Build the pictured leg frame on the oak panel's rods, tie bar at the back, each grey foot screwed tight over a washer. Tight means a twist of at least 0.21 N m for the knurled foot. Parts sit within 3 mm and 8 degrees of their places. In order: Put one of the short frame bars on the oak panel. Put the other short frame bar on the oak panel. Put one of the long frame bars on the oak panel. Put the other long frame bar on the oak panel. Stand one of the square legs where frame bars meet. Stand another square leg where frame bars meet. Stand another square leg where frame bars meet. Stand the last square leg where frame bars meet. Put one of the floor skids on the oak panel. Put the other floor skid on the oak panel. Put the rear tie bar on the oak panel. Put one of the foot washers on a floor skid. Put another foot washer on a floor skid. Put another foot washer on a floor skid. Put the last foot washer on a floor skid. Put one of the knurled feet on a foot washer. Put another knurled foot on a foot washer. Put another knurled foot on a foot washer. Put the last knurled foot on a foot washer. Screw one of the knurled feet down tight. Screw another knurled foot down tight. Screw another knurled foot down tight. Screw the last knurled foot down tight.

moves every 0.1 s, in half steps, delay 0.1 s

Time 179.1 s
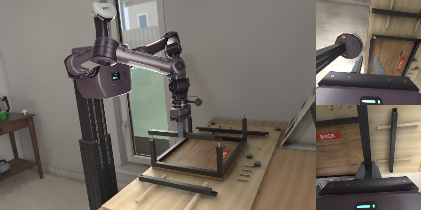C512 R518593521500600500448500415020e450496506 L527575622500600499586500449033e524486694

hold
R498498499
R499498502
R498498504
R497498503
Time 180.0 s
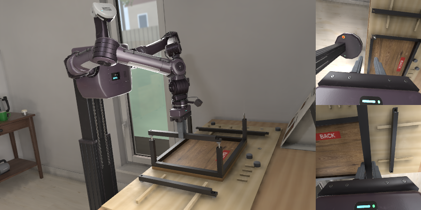C512 R518594522500600500448500415020e451497506 L527575622500600499586500449033e524486694

hold
hold
R497496501
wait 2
R497504501
R497512501
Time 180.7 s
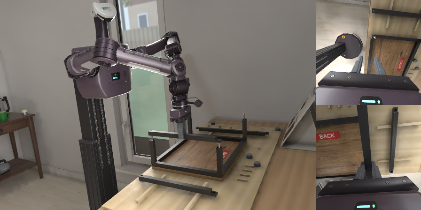C512 R519595522500600500448500415020e451497506 L527575622500600499586500449033e524486694

R496514500
R496510498
R496506500
R496502500
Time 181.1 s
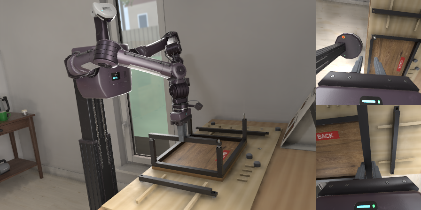C512 R519598522500600500448500415020e451499507 L527575622500600499586500449033e524486694

hold
R496498498
R498498499
R499498502
R498498504
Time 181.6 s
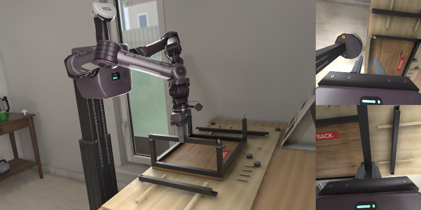C512 R519598522500600500448500415020e451499507 L527575622500600499586500449033e524486694

R496498505
R495498502
R494498499
R496502500
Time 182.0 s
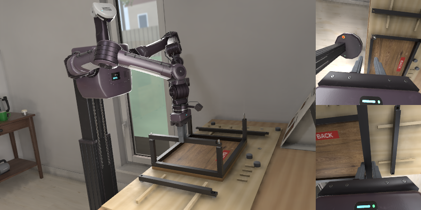C512 R518598522500600500448500415020e451499506 L527575622500600499586500449033e524486694

R497506501
R497506501
R496502498
hold
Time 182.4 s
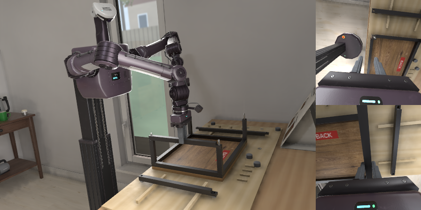C512 R519600522500600500448500415020e452500507 L527575622500600499586500449033e524486694

hold
R497498501
hold
hold
R497500501500500500514
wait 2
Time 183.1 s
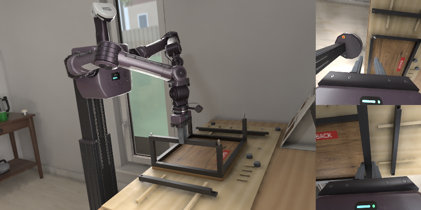C512 R519600522500600500448500415020e452500507 L527575622500600499586500449033e524486694

hold
hold
hold
R496496498
R496482500
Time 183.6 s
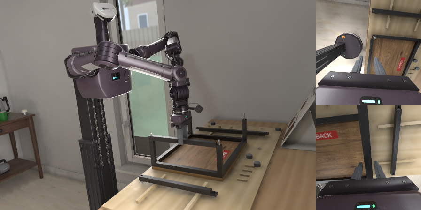C512 R519600522500600500448500415034e452500507 L527575622500600499586500449033e524486694

R496466500
R495452497
R494444493
R491452482
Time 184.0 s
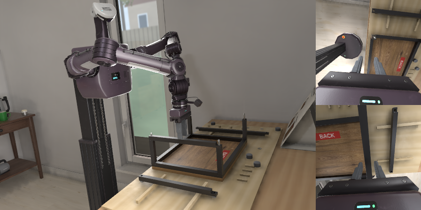C512 R518590521500600500448500415034e449495506 L527575622500600499586500449033e524486694

R483470470500500500508
R478498457e483494490
R474524446
R473550439
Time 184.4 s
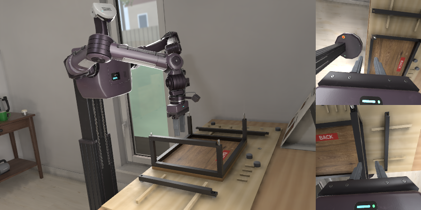C512 R514589512500600500448500415042e445494503 L527575622500600499586500449033e524487694

R470568436
R470576436
R472574441
R475572449
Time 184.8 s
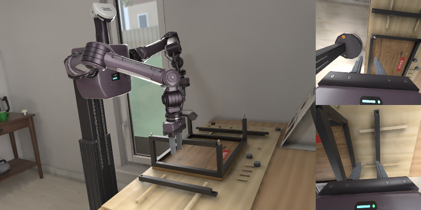C512 R508606498500600501448500415042e441502499 L527575622500600499586500449033e524486694

R480568458
R485558471e505544498
R490546480e506542501
R492536488e508528506
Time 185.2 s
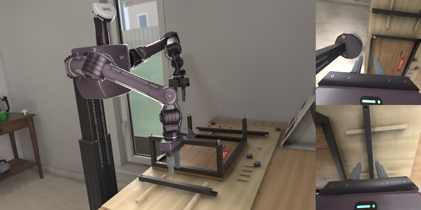C512 R505619491500600501448500415042e441511499 L527575622500600499586500449033e524486694

R495526496
R496512500
hold
hold
